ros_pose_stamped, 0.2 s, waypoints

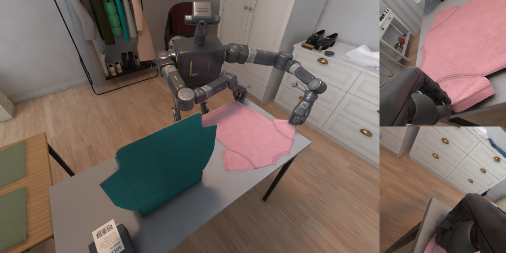R 215 232 33, -4 4 -100, -23 97 5, 0, tips 11 38 124, 18 49 125, 3 50 126, -13 47 122, -28 49 109. L 517 435 46, -1 -4 -100, -57 82 -3, 0, tips 15 -40 125, 21 -53 126, 4 -51 125, -13 -47 122, -28 -50 110. Base. Camera 1125 -310 782, -69 16 -71, 24 97 -1
right_pose: {position: {x: 0.2149, y: 0.2324, z: 0.0327}, orientation: {x: 0.118, y: -0.993, z: -0.021, w: 0.019}}
right_gripper: {position: 0.0000}
right_thumb: {thumb_x: 0.0114, thumb_y: 0.0377, thumb_z: 0.1241}
right_index: {index_x: 0.0176, index_y: 0.0489, index_z: 0.1249}
right_middle: {middle_x: 0.0030, middle_y: 0.0498, middle_z: 0.1258}
right_ring: {ring_x: -0.0129, ring_y: 0.0469, ring_z: 0.1218}
right_little: {little_x: -0.0280, little_y: 0.0488, little_z: 0.1093}
left_pose: {position: {x: 0.5170, y: 0.4346, z: 0.0465}, orientation: {x: 0.299, y: -0.954, z: 0.019, w: 0.011}}
left_gripper: {position: 0.0000}
left_thumb: {thumb_x: 0.0147, thumb_y: -0.0400, thumb_z: 0.1253}
left_index: {index_x: 0.0207, index_y: -0.0535, index_z: 0.1264}
left_middle: {middle_x: 0.0042, middle_y: -0.0510, middle_z: 0.1252}
left_ring: {ring_x: -0.0130, ring_y: -0.0470, ring_z: 0.1221}
left_little: {little_x: -0.0280, little_y: -0.0495, little_z: 0.1096}
base: {forward: 0.0000, left: 0.0000, turn_left: 0.000}

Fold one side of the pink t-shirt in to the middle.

right_pose: {position: {x: 0.2178, y: 0.2256, z: 0.0407}, orientation: {x: 0.114, y: -0.993, z: -0.016, w: 0.019}}
right_thumb: {thumb_x: 0.0171, thumb_y: 0.0595, thumb_z: 0.1149}
right_index: {index_x: 0.0200, index_y: 0.0362, index_z: 0.1193}
right_middle: {middle_x: 0.0045, middle_y: 0.0429, middle_z: 0.1224}
right_ring: {ring_x: -0.0129, ring_y: 0.0476, ring_z: 0.1217}
right_little: {little_x: -0.0279, little_y: 0.0495, little_z: 0.1093}
left_pose: {position: {x: 0.5249, y: 0.4148, z: 0.0759}, orientation: {x: 0.305, y: -0.952, z: 0.026, w: 0.014}}
left_thumb: {thumb_x: 0.0170, thumb_y: -0.0656, thumb_z: 0.1148}
left_index: {index_x: 0.0196, index_y: -0.0372, index_z: 0.1195}
left_middle: {middle_x: 0.0047, middle_y: -0.0456, middle_z: 0.1225}
left_ring: {ring_x: -0.0130, ring_y: -0.0473, ring_z: 0.1221}
left_little: {little_x: -0.0278, little_y: -0.0504, little_z: 0.1096}
base: {forward: -0.0001, left: 0.0006, turn_left: 0.000}
